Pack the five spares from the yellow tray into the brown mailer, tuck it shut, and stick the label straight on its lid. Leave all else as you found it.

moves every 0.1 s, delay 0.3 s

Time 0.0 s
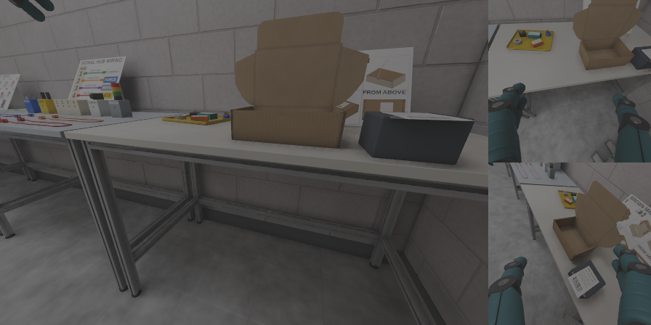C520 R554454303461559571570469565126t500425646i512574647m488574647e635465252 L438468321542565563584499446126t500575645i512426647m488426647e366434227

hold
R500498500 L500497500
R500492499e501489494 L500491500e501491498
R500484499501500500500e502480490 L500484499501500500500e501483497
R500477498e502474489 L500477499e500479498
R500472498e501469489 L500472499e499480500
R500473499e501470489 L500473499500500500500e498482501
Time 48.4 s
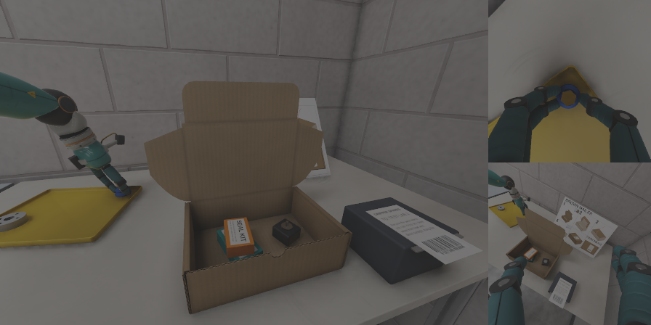C520 R554459298461558571570468564126t500425646i512574647m488574647e636453219 L414559362520594528582500443025t500522644i512479646m488480646e400483274

hold
hold
hold
L505491493500501499500
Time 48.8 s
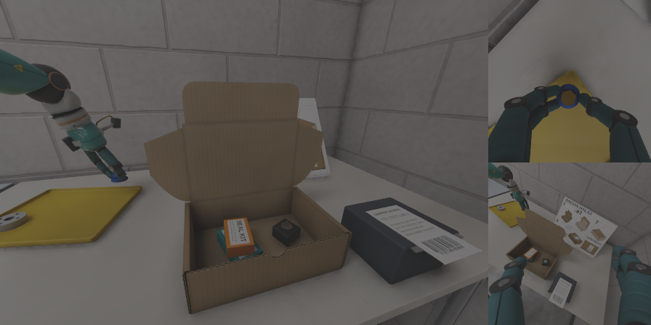C520 R554459298461558571570468564126t500425646i512574647m488574647e636453219 L413550362519594528582500443025t500522645i512479646m488480646e397477273

L511484483501502499500
L519482472502504499500t500482494i500515495m500513496
L526486462502506498500
L529488457502507497500t500481493i500516495m500514496e473478474
L530491455503508497500t500481492i500517494m500515495e478480476
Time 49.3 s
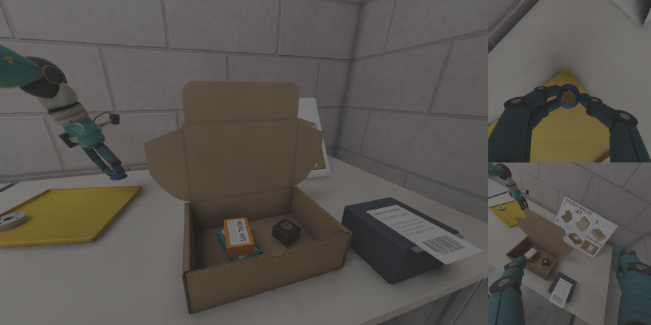C520 R554459298461558571570468564126t500425646i512574647m488574647e636453219 L416546359520594529581500442025t500522645i512479646m488480646e393473271

L532493455503508498500
L534494455503507499500
L535497455503506500500
L535497457503506501500
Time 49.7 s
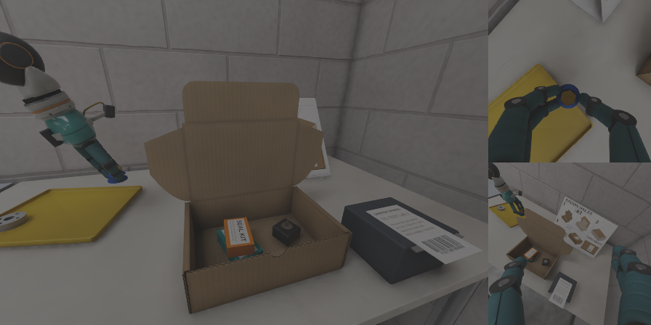C520 R554459298461558571570468564126t500425646i512574647m488574647e636453219 L427541342525592530575501434025t500521645i512479646m488480646e381463260

L536498458503506502500
L538500458504506503500
L541500462504506504500
L544498468503507504500e516499520
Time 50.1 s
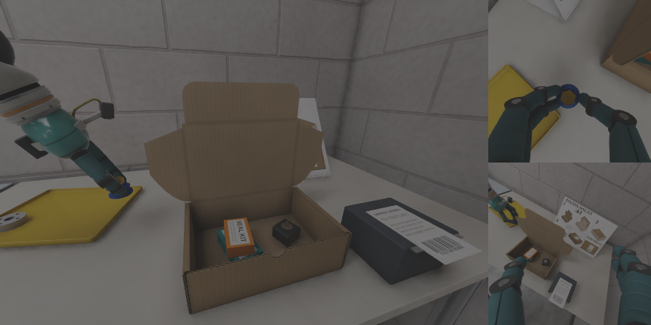C520 R554459298461558571569468564126t500425646i512574647m488574647e636453219 L442539323528590533569505428025t500521645i512479646m488480646e377459254

L548495478501509503500e526498528
L551493488498511503500e533497532
L552489500496513502500e538495532
L552487509495514501500e541494529
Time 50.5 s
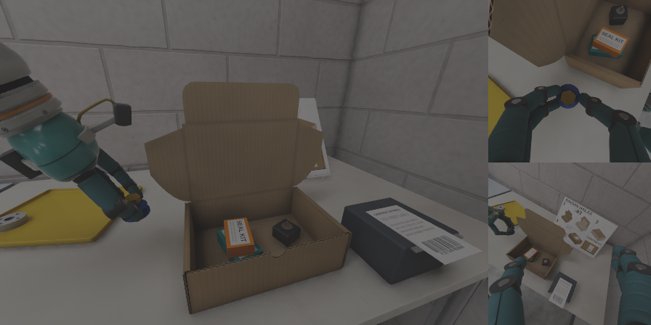C520 R554459298461558572569468564126t500425646i512574647m488574647e636453219 L459539306526590536561514422025t500521645i512479646m488480646e380458258

L551487516495514500500e542496527
L550488520494514500500
L548499521493515500500
L546507522494514499500
